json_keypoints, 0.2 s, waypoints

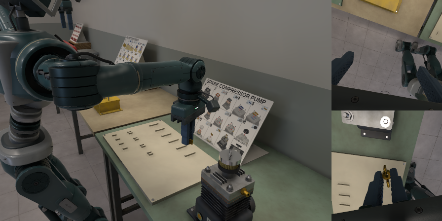R 324 -514 247, 0 0 -100, -96 -27 0, 14. L 282 396 512, 0 0 -100, 0 -100 0, 110. Base. Camera -95 -960 605, 55 73 -40, 80 -60 0
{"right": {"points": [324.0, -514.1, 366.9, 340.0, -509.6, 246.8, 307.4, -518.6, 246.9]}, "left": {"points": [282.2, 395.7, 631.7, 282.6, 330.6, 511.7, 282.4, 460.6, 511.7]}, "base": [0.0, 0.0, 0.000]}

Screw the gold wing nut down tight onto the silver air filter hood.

{"right": {"points": [335.5, -551.3, 406.3, 344.3, -547.7, 286.2, 326.0, -555.9, 286.3]}, "left": {"points": [282.5, 395.4, 631.9, 282.8, 330.5, 511.9, 282.7, 460.5, 511.9]}, "base": [0.1, -0.1, 0.001]}
